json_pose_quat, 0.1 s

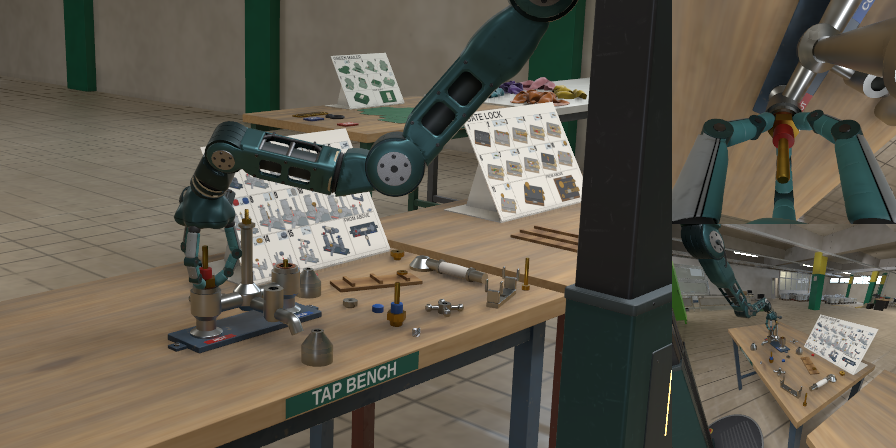R 519 290 971, 0 0 -100, -100 6 0, 24, tips 0 -20 152, 17 10 151, -18 10 151. Base. Camera -799 1283 1465, 69 -68 -24, -70 -71 1
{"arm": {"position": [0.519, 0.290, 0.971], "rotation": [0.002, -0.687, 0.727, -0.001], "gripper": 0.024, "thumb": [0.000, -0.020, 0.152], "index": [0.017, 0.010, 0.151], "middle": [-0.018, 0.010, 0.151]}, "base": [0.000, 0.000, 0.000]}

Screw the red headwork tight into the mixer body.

{"arm": {"position": [0.518, 0.290, 0.972], "rotation": [0.001, -0.607, 0.795, -0.001], "gripper": 0.009, "thumb": [0.000, 0.004, 0.139], "index": [-0.011, -0.007, 0.132], "middle": [0.010, -0.007, 0.131]}, "base": [0.000, 0.000, -0.001]}
